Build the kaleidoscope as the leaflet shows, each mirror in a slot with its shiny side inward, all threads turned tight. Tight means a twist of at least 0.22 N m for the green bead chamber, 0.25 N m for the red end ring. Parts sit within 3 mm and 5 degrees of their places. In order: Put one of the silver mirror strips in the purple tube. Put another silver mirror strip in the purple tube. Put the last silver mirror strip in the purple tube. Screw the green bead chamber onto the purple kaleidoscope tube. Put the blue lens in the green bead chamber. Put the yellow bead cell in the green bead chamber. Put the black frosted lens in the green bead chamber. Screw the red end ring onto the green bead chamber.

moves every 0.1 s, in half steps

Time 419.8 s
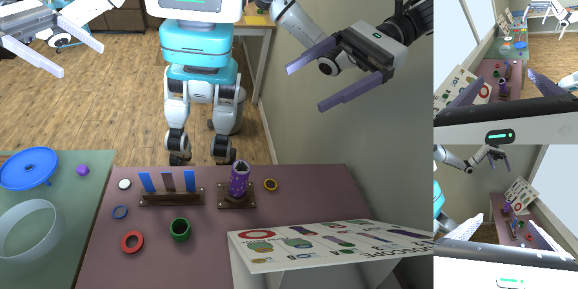C550 R424570372584545471472492404128e361588449 L550571352416549476471498596128e601591421

hold
L498504499494500498500e506500508
L497510497487500494500e516498521
L495516493476500488500e514506527
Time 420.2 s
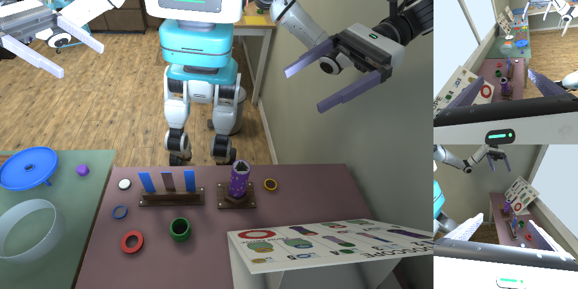C550 R424570372584545471472492404128e361588449 L549572351418550472471506596128e602591423

L492524491463502482500e504522529
L491528489456502478500e494534529
L489530488454502477500
L490530487455502475500
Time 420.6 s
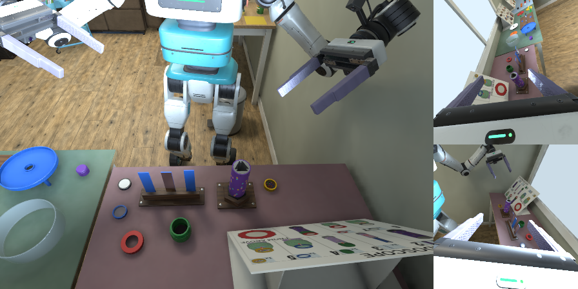C550 R424570372584545471472492404128e361588449 L548578349425552458476538589128e602597429

L492530488457502474500
L491530489457502474500
L491528489458502472500
L491528489458500470500
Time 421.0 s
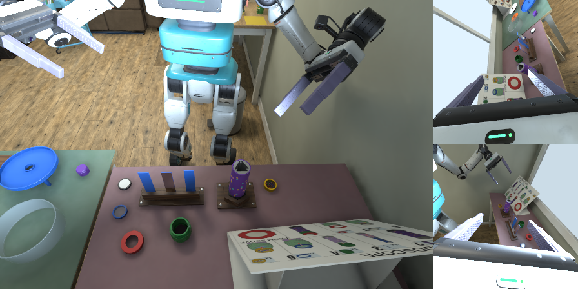C550 R424570372584545471472492404128e361588449 L545585346437549440491572569128e599605437

L491528489458500470500
L491526489459500471500
L491526489462500471500
L491522492468500473500e477530533
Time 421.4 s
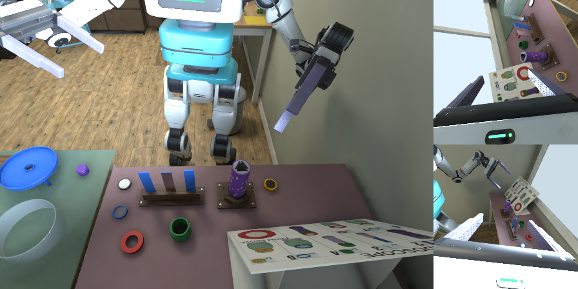C550 R424570372584545471472492404128e361588449 L543591344447542426510589544128e594612446

L494516495477500481500
L498508496488500490500
L498504499495500496500
hold
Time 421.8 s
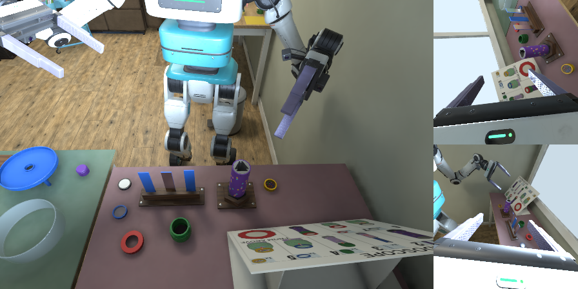C550 R424570372584545471472492404128e361588449 L543592343450539422517592536128e592616450

L500500500
hold
B503500505
B510500517
B520501533
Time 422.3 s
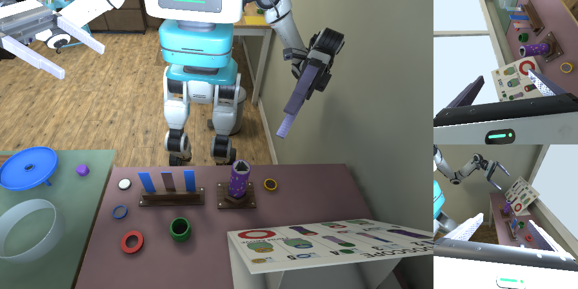C550 R425570371585545472473492404128e361588445 L544592343451539422516592536128e592616450

L503502497 B529501548
R504502495 L504502498 B536502560
B539502566
L502502501500498500500 B540502567
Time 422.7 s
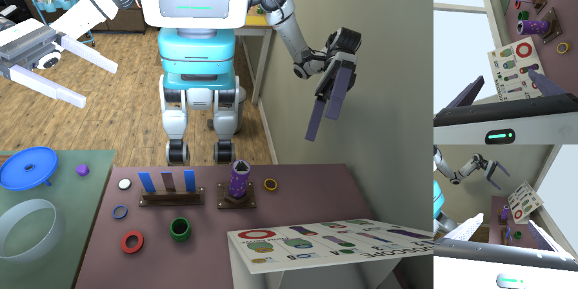C550 R446571346588545488491492401128e369588409 L568592340466539414509592538128e595615454

B538502564
B533502557
L500500500 B526502545
B518501530
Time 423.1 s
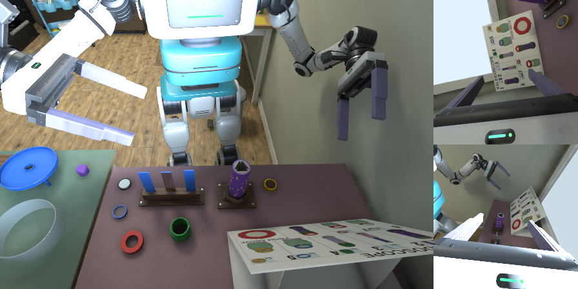C550 R470571326589546504509493401128e382588374 L591593342482539410502592539128e597616459

R497498503 L497498500 B508500514
R496498502 L496498499500502500500
hold
hold
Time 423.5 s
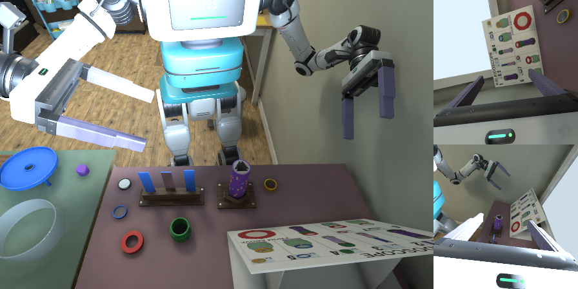C550 R473570324589545506511492401128e384588370 L593592342484539409501592539128e597616459

hold
hold
hold
R507512501501500508489
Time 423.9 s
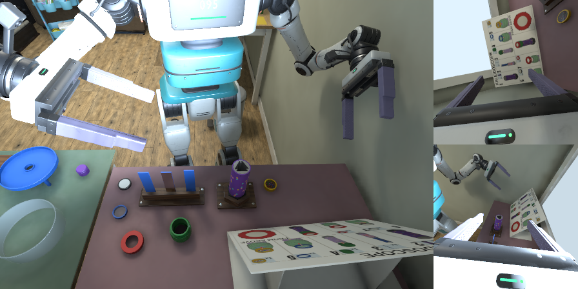C550 R473570324589545506511492401128e384588370 L593592342484539409501592539128e597616459

R516530503500500521462
R528552508502502538500
R534572513504504551460
R537586515502504559460
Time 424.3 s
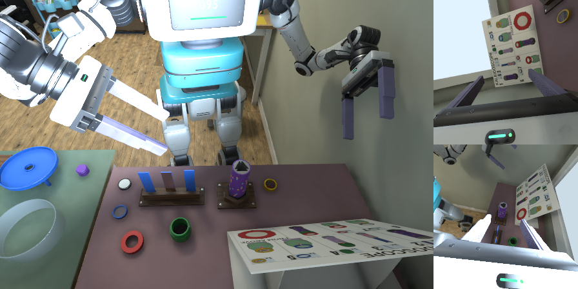C550 R479584326570571506511498401074e388583364 L593592342484539409501592539128e597616459

R536594517501506564460
R531598519498508564477
R527598518497508563491e564460452
R520594517495504561500e559442455
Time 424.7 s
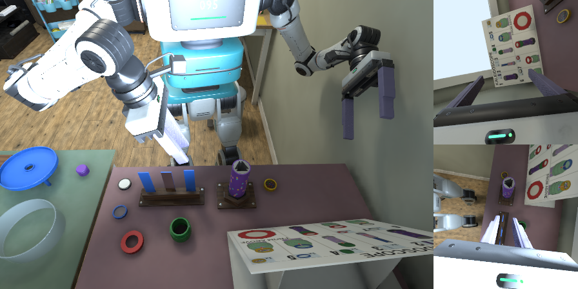C550 R486606330528596502506501400036e402577353 L593592342484539409501592540128e597616459

R511586512495502556500e568444460
R504566508496500541500e557460472
R500544506498500527500e537472484
R500520503500500513500e519486493
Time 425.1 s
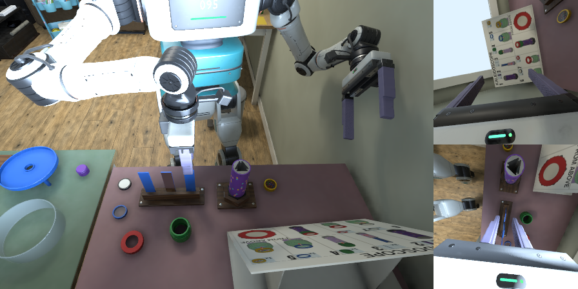C550 R487618331500600500506500400036e414567347 L593592342484539409501592539128e597616459

Re504496498
R500500500
hold
hold
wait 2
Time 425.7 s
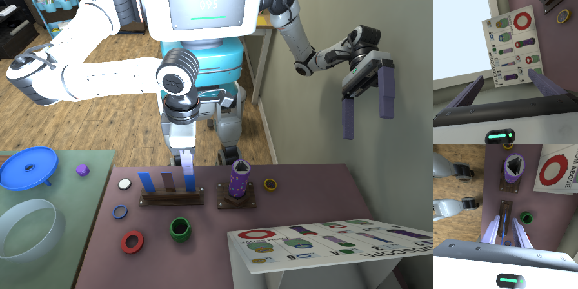C550 R487618331500600500506500400036e415566346 L593592342484539409501592539128e597616459

R499508502
R499518502500500500489
R500528500
R500534500500500500480
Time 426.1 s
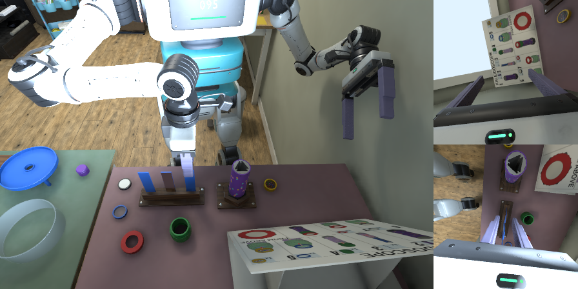C550 R487622331500600500506500400036e415568347 L593592342484539409501592539128e597616459

R499528502
R499518502
hold
R501502498
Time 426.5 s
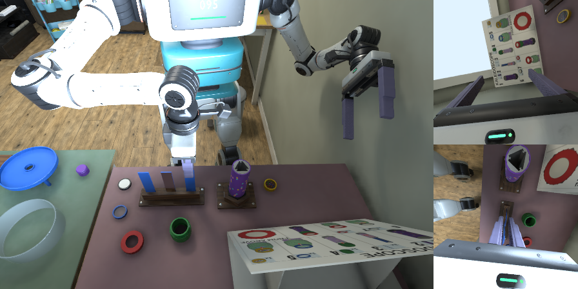C550 R487626332500600500506500400016e414570347 L593592342484539409501592539128e597616459

R501500498500500500484
R500500500
hold
hold
hold
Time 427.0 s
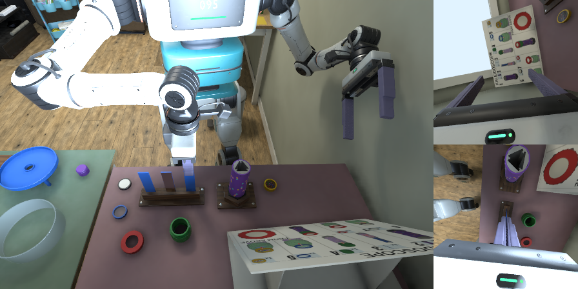C550 R487626332500600500506500400002e414570347 L593592342484539409501592539128e597616459

R500468500
R500432500e502452491
R506400500500500500500e501420490
R513384500501500498500e508396494 Le499498502
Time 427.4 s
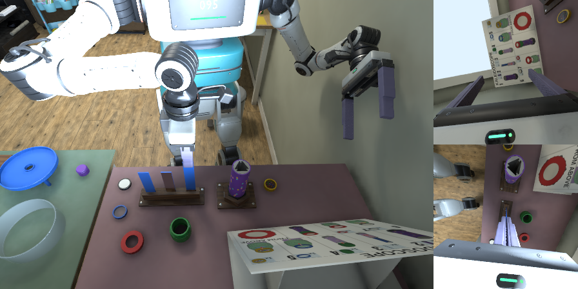C550 R487613331500600500506500400002e415560346 L593592342484539409501592539128e597615459

R534384500501500493500e522404495
R561392499502502488500e542430496
R584408500502500486500
R597428500500500487500
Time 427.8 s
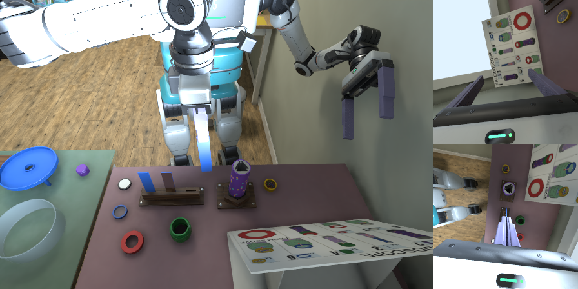C550 R499589332508600501505501400002e424544345 L593592342484539409501592539128e598616459

R592460499499500489500
R577488499499500492500
R543500499
R514500499
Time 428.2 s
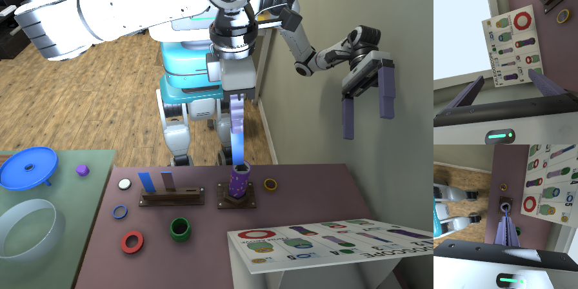C550 R515584332513599501505501400002e437541345 L593592342484539409501592540128e598616459

hold
R500500500500500497500
hold
hold
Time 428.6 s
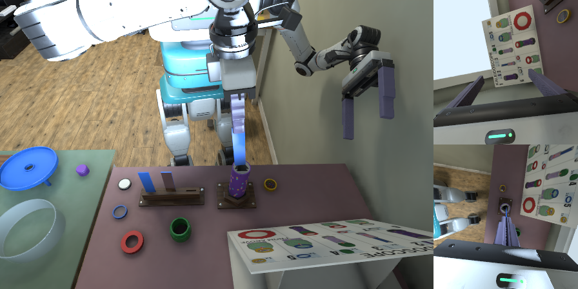C550 R516584332514599501505500400002e436541345 L593592342484539409501592539128e598616459

hold
R512512495
R522520490
R516520493
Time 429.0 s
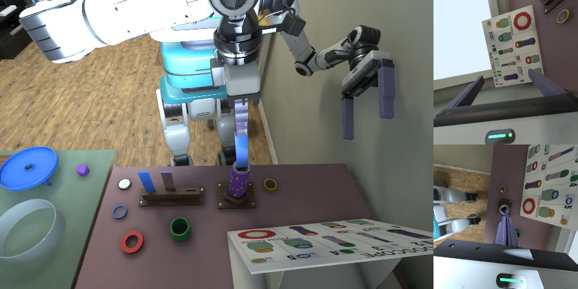C550 R518586331514599501505501400002e438542345 L593592342484539409501592539128e598616459

R507516498
R500508497
R497502495
R491500495
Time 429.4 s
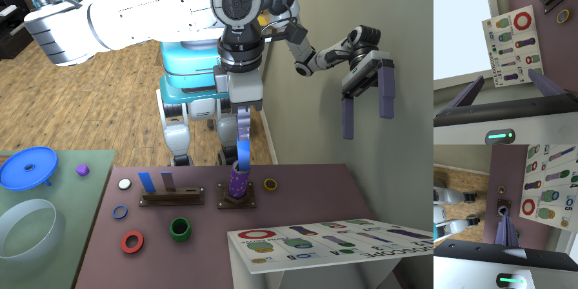C550 R519588330515599501505500400002e438543345 L593592342484539409501592539128e598616459

R487500497500502503500
R498500499499500510500
R514500502498500514500
R522502502497500519500
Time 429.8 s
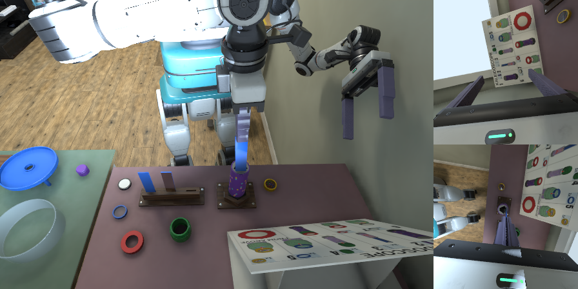C550 R519588330508600501505500400002e442541345 L593592342484539409501592540128e598616459

R520504501499500517500
R514506502499500510500
R506508502
hold
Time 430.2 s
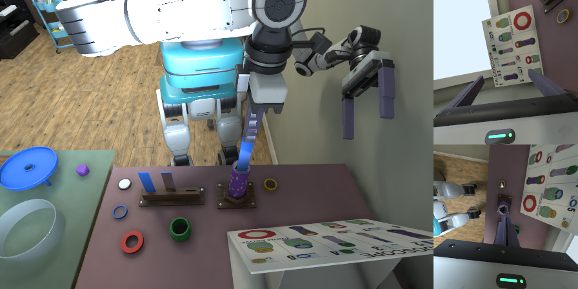C550 R522590330500600500505500400002e451540347 L593592342484539409501592540128e598616459

hold
hold
R500514500
R500530500
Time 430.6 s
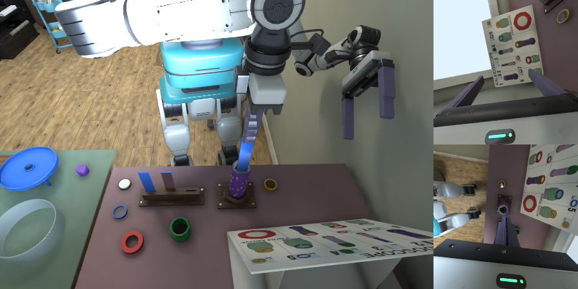C550 R522590330500600500505500400002e450541347 L593592342484539409501592539128e598616459

R501554498
R502574501
R502584501
R502584501
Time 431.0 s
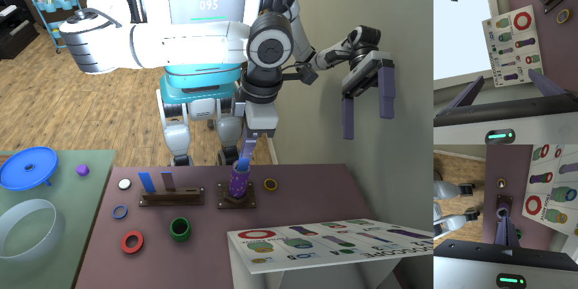C550 R522606330500600500505500400002e449548345 L593592342484539409501592539128e598616459

R502576501
R500562500
R500538500
R500520500
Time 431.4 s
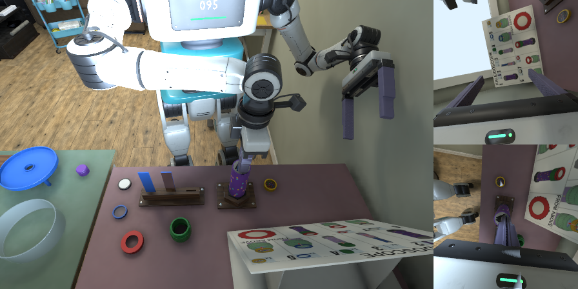C550 R522619330500600500505500400002e448555345 L593592342484539409501592540128e598616459

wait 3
R500500500
R500500500500500500510
hold
hold
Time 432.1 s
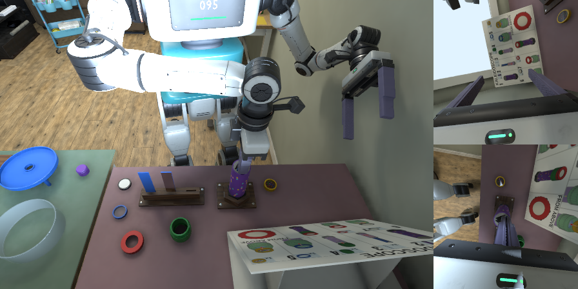C550 R522620330500600500505500400002e448556345 L593592342484539409501592539128e598616459

hold
hold
hold
hold
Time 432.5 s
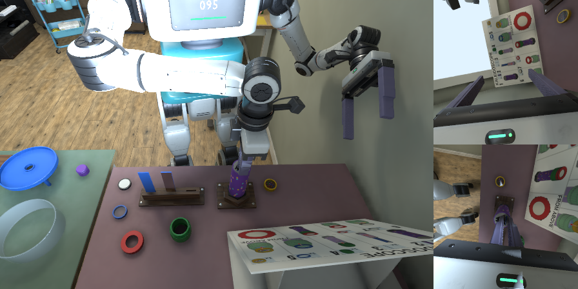C550 R522620330500600500505500400012e448556345 L593592342484539409501592539128e598616459

hold
hold
R484488500
R466474500500500500506
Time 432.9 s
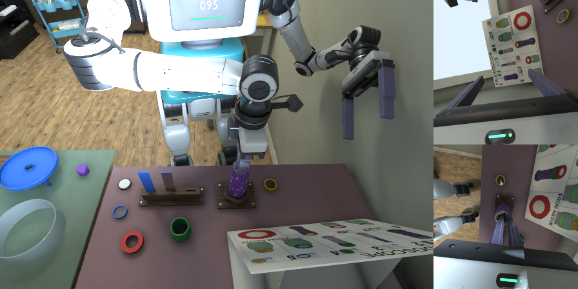C550 R520619330500600500505500400012e447555345 L593592342484539409501592539128e598616459

R432470500
R398476503500500500512
R378488502
R375500502502500501514
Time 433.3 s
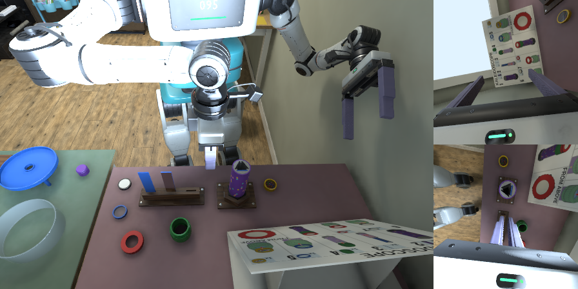C550 R501614330501600499505499400012e427553344 L593592342484539409501592539128e598616459

R375514502
R381524502
R404540503502498501500
R435550503
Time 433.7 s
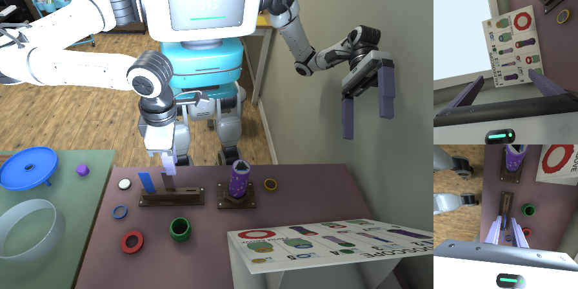C550 R475621331501600500506499400026e403557349 L593592342484539409501592539128e598616459

R467544501
R490528499
R499514502
hold
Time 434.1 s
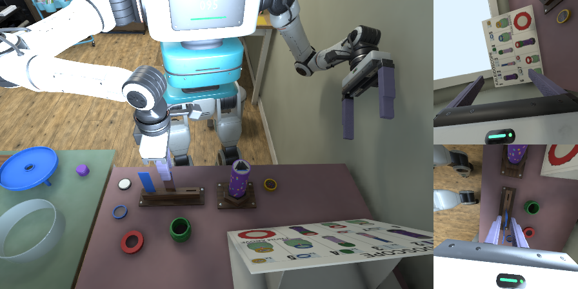C550 R472626331500600500506500400026e400560351 L593592342484539409501592539128e598616459

hold
R500500500
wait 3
R498500499500500500490
R496500499500500500474
hold
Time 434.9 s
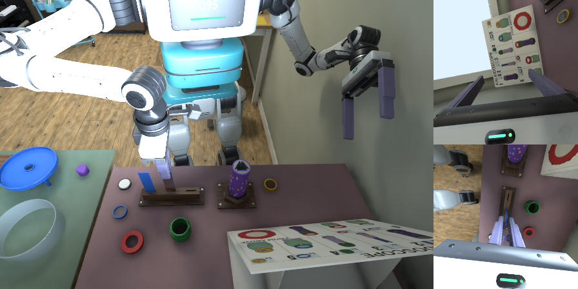C550 R471626331500600500506500400005e399560351 L593592342484539409501592539128e598616459

hold
hold
hold
hold
R500476500
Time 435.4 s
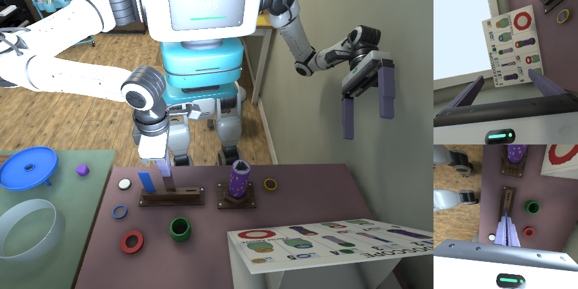C550 R471626331500600500506500400002e399560351 L593592342484539409501592539128e598616459

R500446500
R503414500500504500500
R512394502500510500500e516450493
R533396504498526499500e530442489
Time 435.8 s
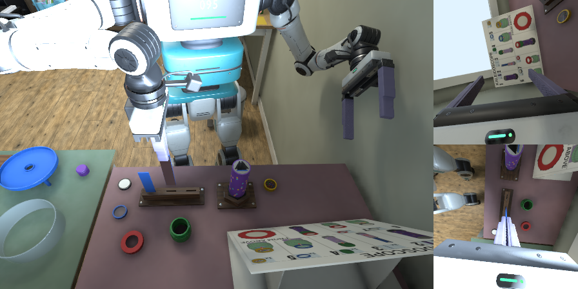C550 R473606331501600499500499400002e400552351 L593592342484539409501592539128e597615459

R556410508497544497500e551450483
R575426513495556496500
R586436515494562492500
R594448516494564492500
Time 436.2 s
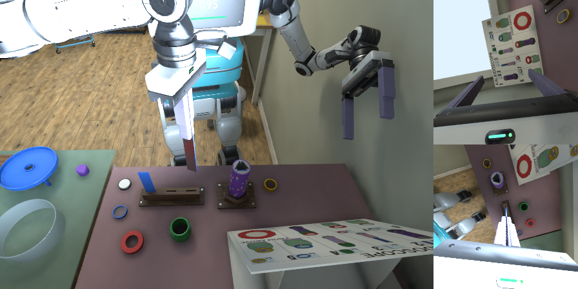C550 R488592333503600495463497407002e414542347 L593592342484539409501592540128e597616459

R599456516495564491500
R606470516496564489500
R606482516496560489500
R585492514496546492500
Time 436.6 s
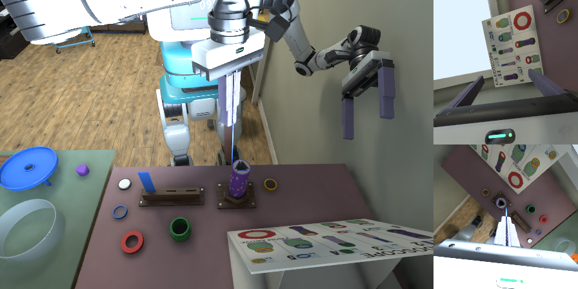C550 R511584337506599490424498435002e434535346 L593592342484539409501592540128e597616459

R562498510498530493500
R532500506498514496500
hold
hold
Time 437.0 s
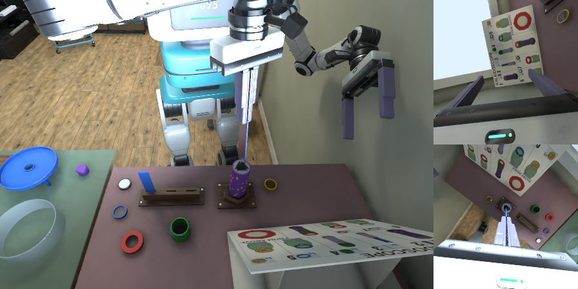C550 R519584339507599488416500446002e441534347 L593592342484539409501592539128e597615459

R498500499
hold
hold
hold
R512510492
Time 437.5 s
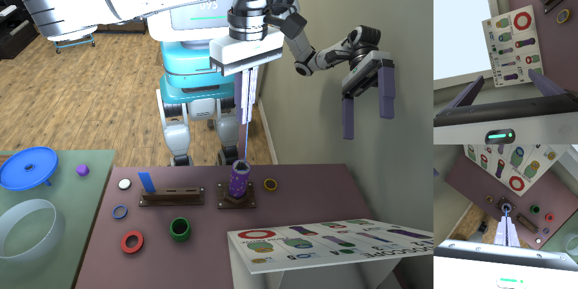C550 R519584339507599488416500446002e441534347 L593592342484539409501592539128e597616459

R523520485
R519522490
R507516498
R503508503
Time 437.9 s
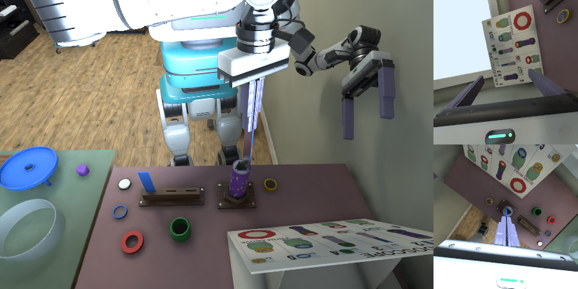C550 R522588337507599488416500446002e444536347 L593592342484539409501592539128e597616459

R503502505
R499500510
R495500512
R500500500507500504500
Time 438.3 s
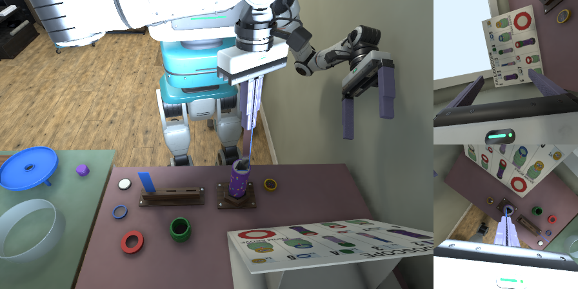C550 R522588339507599488416500446002e443536347 L593592342484539409501592539128e597616459

R507500488515500507500
R511502483516500509500
R510504482514500509500
R505506488
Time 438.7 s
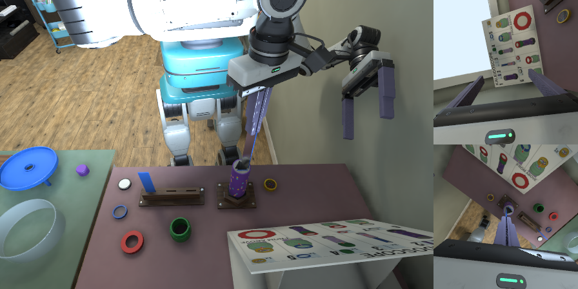C550 R524589335500600500416500446002e451537348 L593592342484539409501592540128e597616459

R502508494502500501500
hold
hold
hold
R498514499
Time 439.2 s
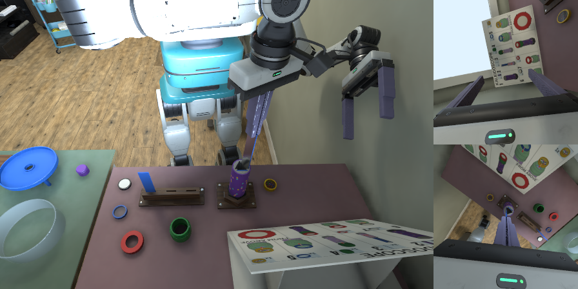C550 R524590335500600500416500446002e452537348 L593592342484539409501592539128e597616459

R498530499
R501554498
R501574498
R500586497
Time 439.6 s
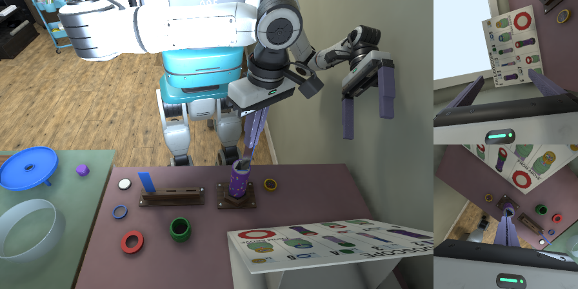C550 R524601334500600500416500446002e451543346 L593592342484539409501592539128e597616459

R500584500
R500574500
R500560500
R501540498
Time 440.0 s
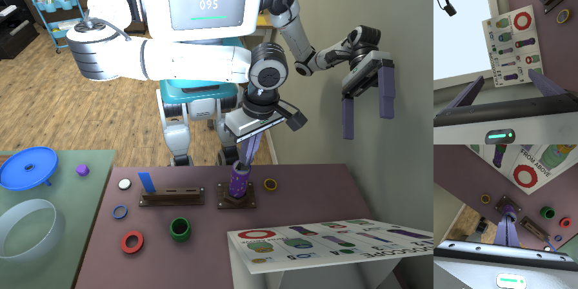C550 R524618334500600500416500446002e450551345 L593592342484539409501592539128e597615459

R501520498
R500508500
hold
hold
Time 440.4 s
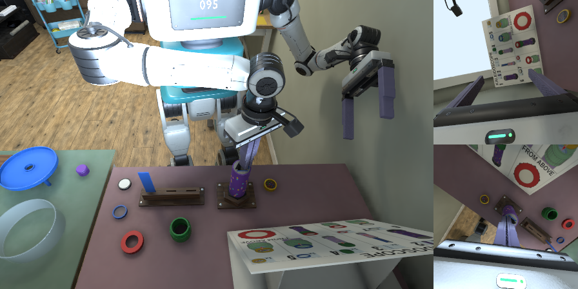C550 R524620334500600500416500446002e450553345 L593592342484539409501592539128e597615459

hold
R501500498500500500510
hold
hold
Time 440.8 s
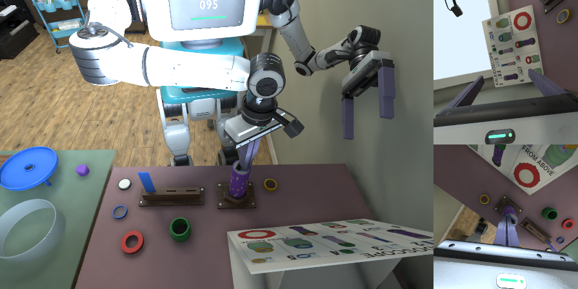C550 R524620334500600500416500446002e450553345 L593592342484539409501592539128e597616459

hold
hold
hold
hold
